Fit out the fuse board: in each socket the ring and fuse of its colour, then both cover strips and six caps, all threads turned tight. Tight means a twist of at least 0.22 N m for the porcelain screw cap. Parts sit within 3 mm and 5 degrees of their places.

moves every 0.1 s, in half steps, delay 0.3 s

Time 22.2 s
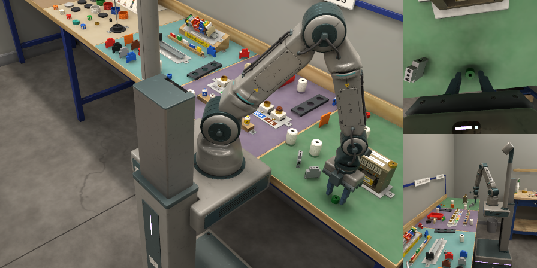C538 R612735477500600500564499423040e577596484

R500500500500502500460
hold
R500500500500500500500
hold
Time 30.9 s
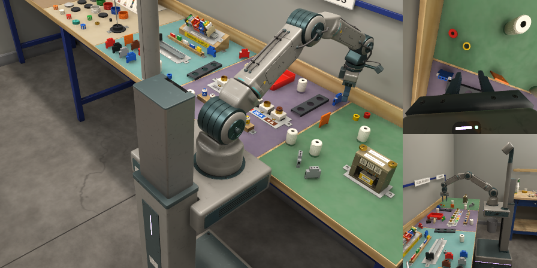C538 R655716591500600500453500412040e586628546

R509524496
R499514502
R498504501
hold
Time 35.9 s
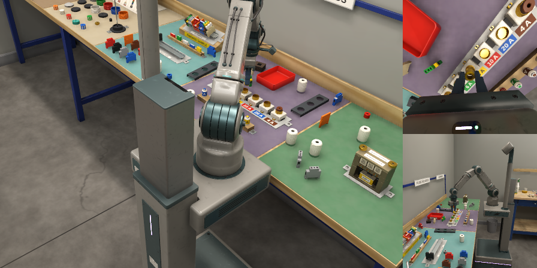C538 R552721623500600499492499400022e536606559

hold
hold
R500502500
R501504498
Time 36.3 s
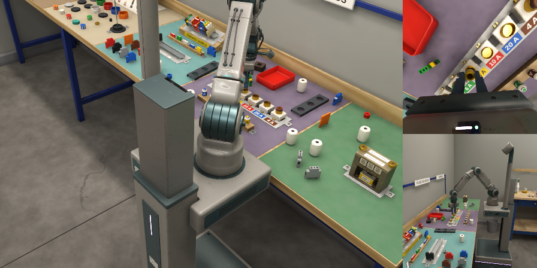C538 R552723623500600499492499400022e536607560

R499506496
R499508496502500499500
R501510498
R500510500500500500500
R500512500
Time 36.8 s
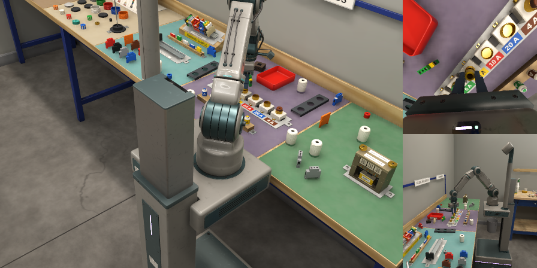C538 R552724623500600499492499400022e536607560

R500514500
R500510500
R500506500
hold
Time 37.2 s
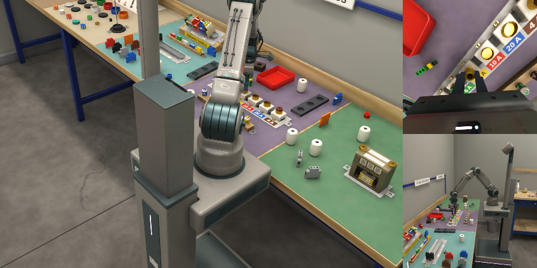C538 R552727623501600499492500400022e536608561

hold
R500500500
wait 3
R500500500500500500518
hold
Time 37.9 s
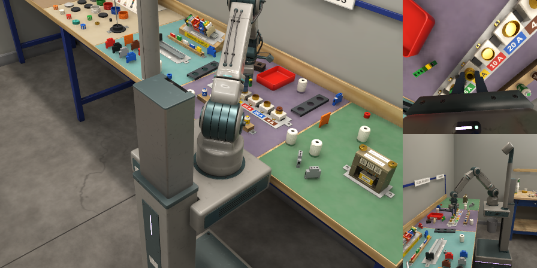C538 R552727623501600499492500400022e536608561

hold
hold
R499490502
R495464503
R477446508500498500500
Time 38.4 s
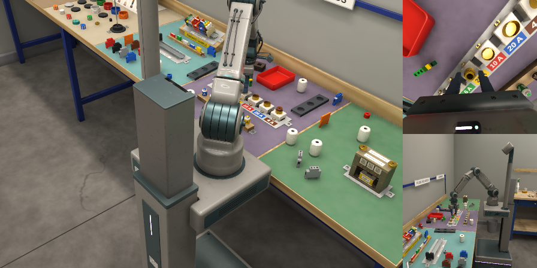C538 R552727623501600499492499400040e536608561

R439448526
R403464543
R383484554
R378496555
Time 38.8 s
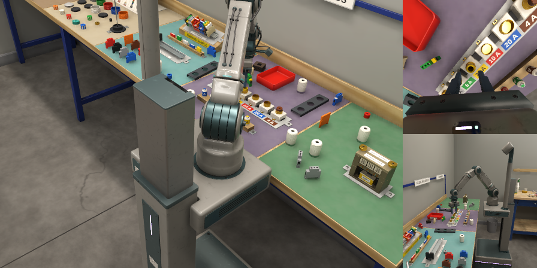C538 R543717627501600500493500400040e532605559

R378500557
R376502556
R376502554
R376500554
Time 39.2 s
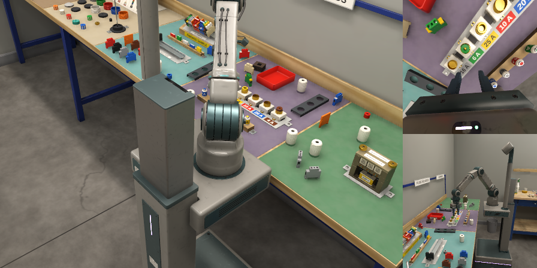C538 R521716637501600499493499400040e520609564

R378500557
R380502555499498502500
R388502551
R400504544502498501500
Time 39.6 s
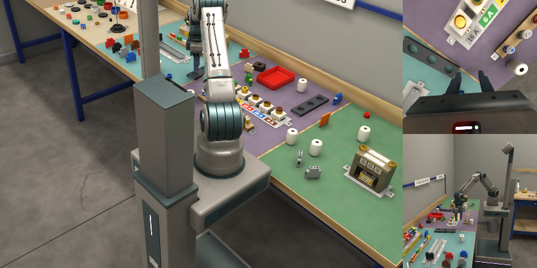C538 R491716651501600499493499400040e506620571

R424510534
R452516524
R480522511
R495520503
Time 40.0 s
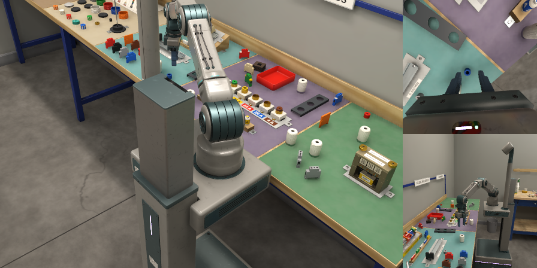C538 R472717659501600499494499400040e495636578

R500512500
hold
hold
hold
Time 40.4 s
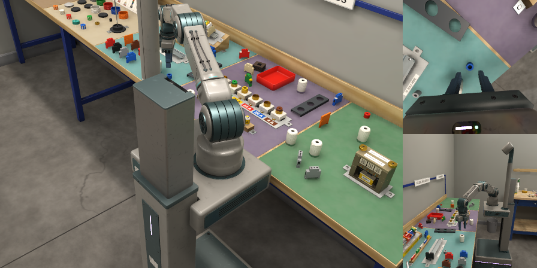C538 R470721660501600499494500400040e494641579

hold
R502526499
R502550499
R501556498
R500548500
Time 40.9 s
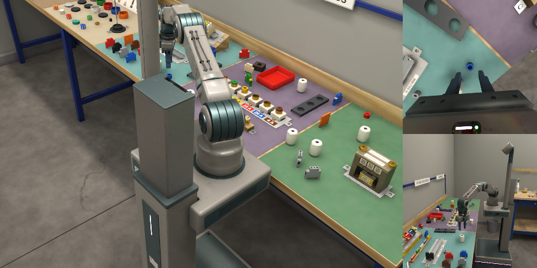C538 R470723660501600500494500400040e494641579

R501536498
R500526500
R500512500
hold
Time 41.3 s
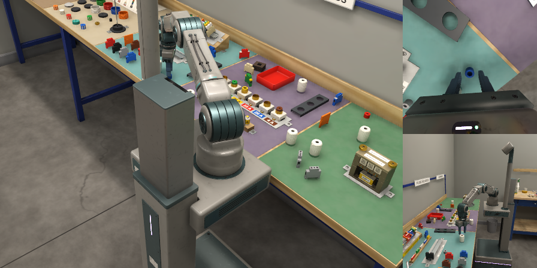C538 R470734660501600500494500400040e493646581

hold
R501498498500500500460
hold
hold
R500500500
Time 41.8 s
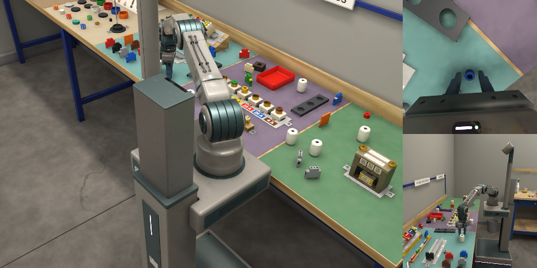C538 R470735660501600500494500400031e493647581

R500494500
R500470500
R502440499
R517412490
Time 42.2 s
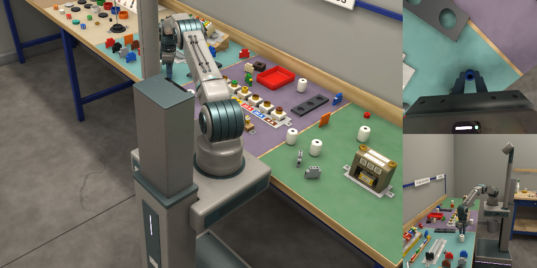C538 R470735660501600500494500400022e493647581

R537404479
R568426459
R596460442
R613484432
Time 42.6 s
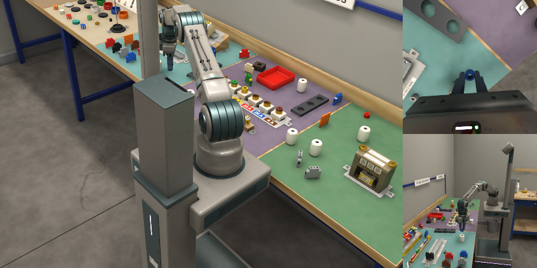C538 R473718658501600500495500400022e496635577

R615494431e566422458
R615498431
R615500431
R613500430
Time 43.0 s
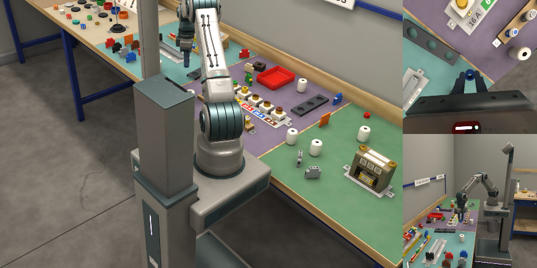C538 R499713643501600500494500400022e508614568

R613500430
R615500431
R615500431
R615500431
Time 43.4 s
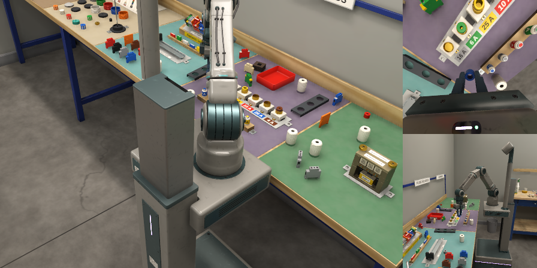C538 R520713630500600500494500400022e520603559

R615500431
R615498433
R615500433
R607508437
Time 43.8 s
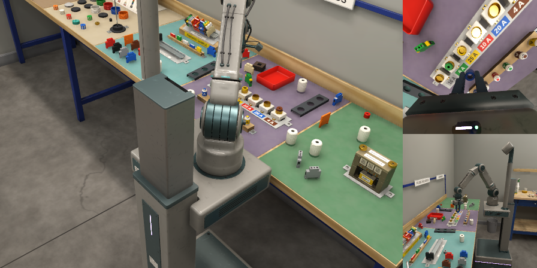C538 R548713613500600500494500400022e531597550

R595518444
R568530459
R539538474
R515536490
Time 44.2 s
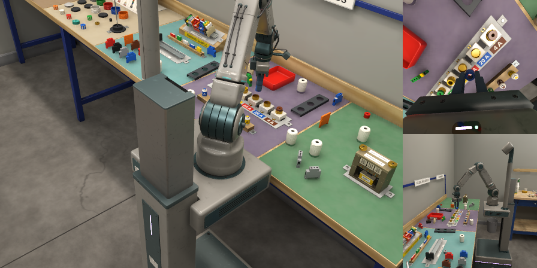C538 R568715602500600500494500400022e542595545

R505528497
R502514501
R500504500
hold
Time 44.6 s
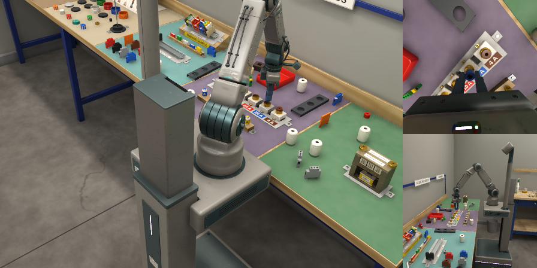C538 R573722598500600499494499400022e546598547

hold
R500502500
R498504501
R498508501501500498500
R500510500
R500510500
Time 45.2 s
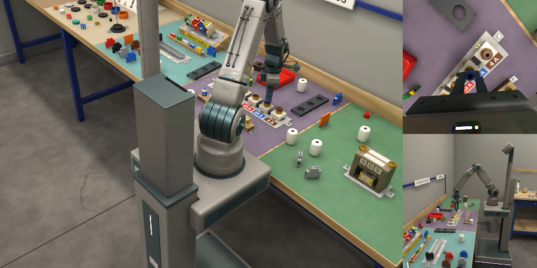C538 R573723598500600499494499400022e546599548

R501510498
R500512500
R500512500
R500510500
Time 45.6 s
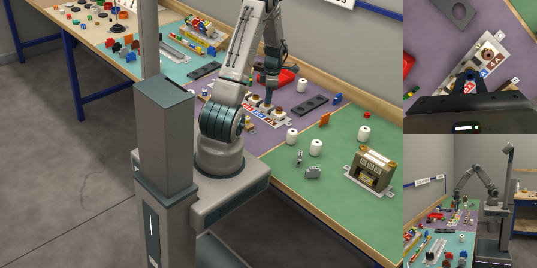C538 R573725598501600500494500400022e546600549

R501506498
hold
hold
R500500500
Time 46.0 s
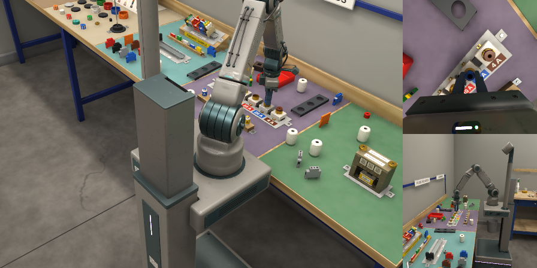C538 R573727598501600500494500400022e547600550

hold
hold
hold
R500500500500500500518
hold
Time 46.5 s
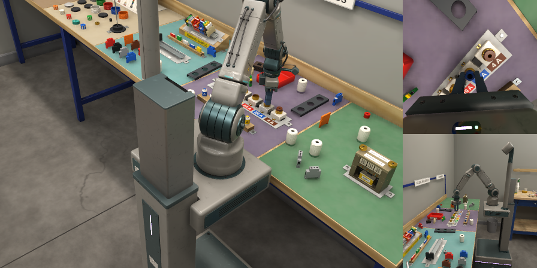C538 R573727598501600500494500400022e546600550

hold
hold
R502498501500498500500
R502478499500488500500
R509454498500478500500
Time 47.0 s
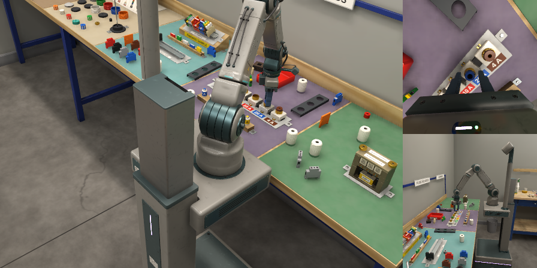C538 R573727599501600500494500400040e546600550

R543446496500472500500
R583454494500470500500
R612474492500470500500
R623490491500470500500
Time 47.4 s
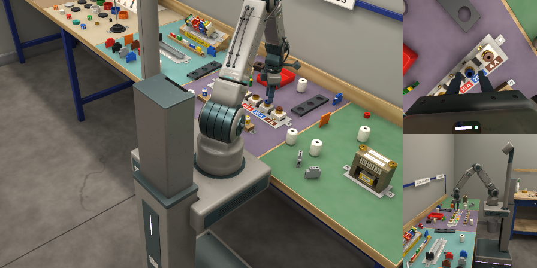C538 R579718598501600500511500401040e548597545

R627498492500472500500
R629500493500472500500
R627500490500470500500
R627500490500470500500
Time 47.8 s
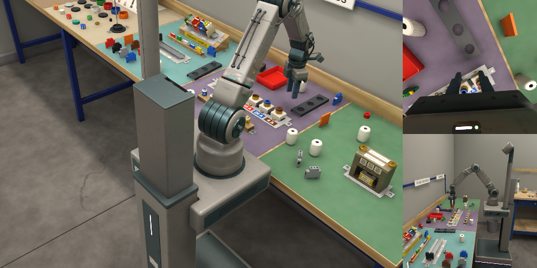C538 R602716597501600500530500405040e561602542

R627500492501470498500
R627500492501472498500
R627500490500472500500
R627502490500470500500
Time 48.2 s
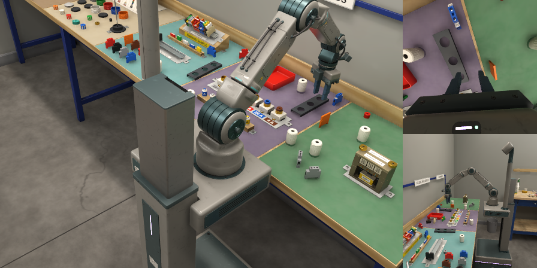C538 R633716595501600500553500415040e577612541

R621502493501470498500
R607504495501472498500
R582508496501472498500
R557514496501472498500
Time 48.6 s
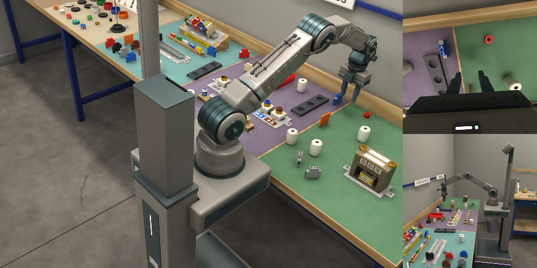C538 R659716593500600500570500429040e592630541

R530518498501482498500
R510520501
R502514501501498498500
hold
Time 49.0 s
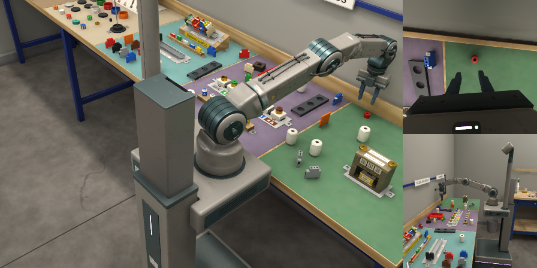C538 R669719593500600500580500441040e599648542

hold
hold
hold
B505500497
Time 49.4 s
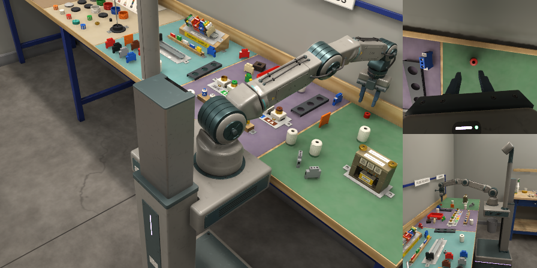C538 R669721593501600500581499441040e599648542

B512500493
R501502502 B514500491
B508500494
hold
hold
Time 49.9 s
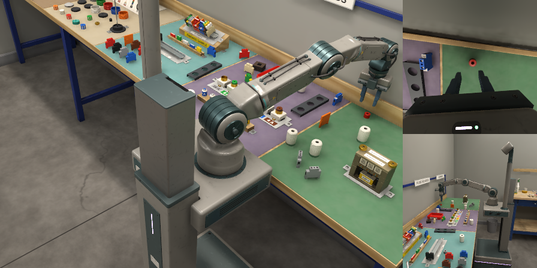C538 R673720593501600500580499440040e602648543

hold
hold
hold
hold
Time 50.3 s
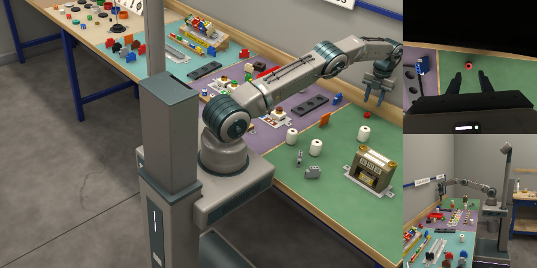C538 R674721593501600500580499440040e603648543

hold
R499526504500500500503
R498552506
R498560506
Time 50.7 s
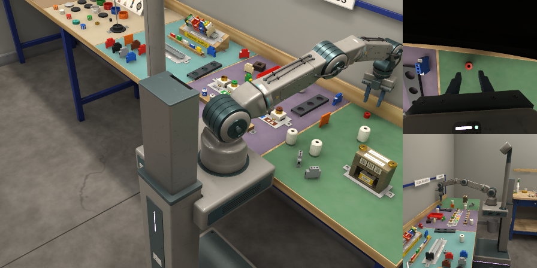C538 R674721593501600500580499440040e603648543

R499550502
R500536500
R500526500
R500514500
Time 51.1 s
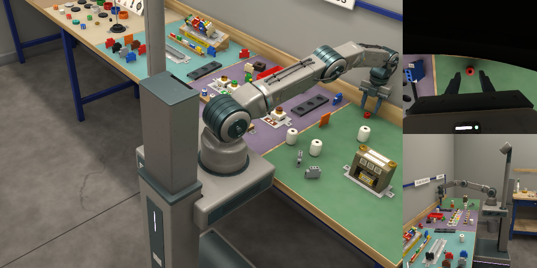C538 R674733594501600500580499440043e604654544

hold
hold
hold
hold
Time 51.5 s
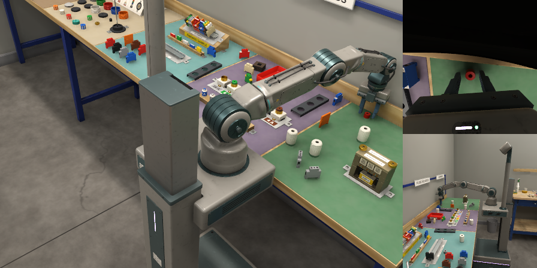C538 R674735594501600500580499440043e604656544

R500498500499500502460
R500498500499500502460
R500500500500500500469
hold
R500496500
R500474500
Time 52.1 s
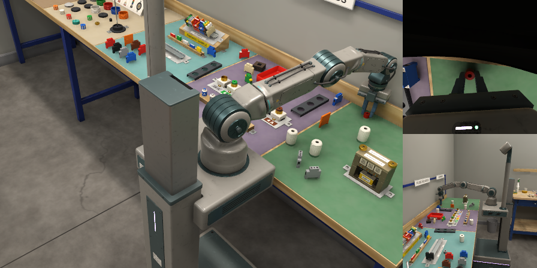C538 R674735594500600500580500440022e604656544

R498444499
R485414502
R467406505
R432426512
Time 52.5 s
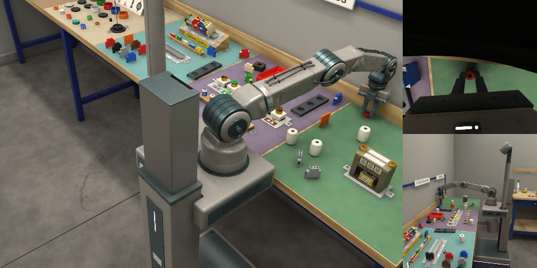C538 R674731594500600500580500440022e604653544

R400456515
R382478521
R376490521
R374500520
